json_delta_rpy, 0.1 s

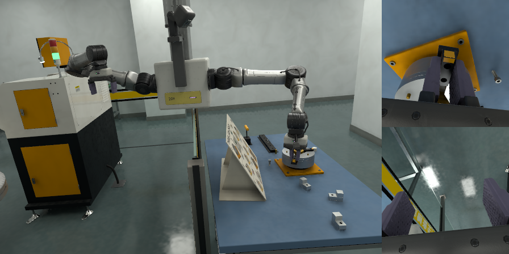R 365 -325 463, 0 0 -100, 0 -100 0, 94. L 357 554 99, 0 0 -100, -38 -93 0, 16. Base. Camera 1501 273 628, -94 -16 -30, -14 99 -9

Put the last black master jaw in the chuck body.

{"left": {"position": {"x": -2.0, "y": 1.6, "z": 0.5}, "grip": 0.00}}
